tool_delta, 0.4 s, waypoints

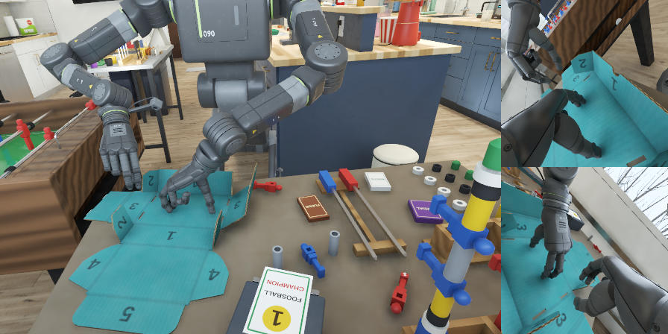R -298 358 608, 3 97 -24, 38 -23 -90, 33, tips 15 23 125, 24 71 125, 6 70 125, -10 40 66, -21 39 59. L -170 434 594, -1 100 -6, 99 0 -17, 89, tips 15 5 125, 24 -98 125, 6 -100 125, -10 -40 66, -21 -39 60. Base. Camera 450, -3 48 87, 100 5 0

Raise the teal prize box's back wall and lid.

R487522508503501464484t501515496i499492498m500494497r500500497l500500499 L503502509496501500501t500500500i500499501m500499501l500500500 B500500500
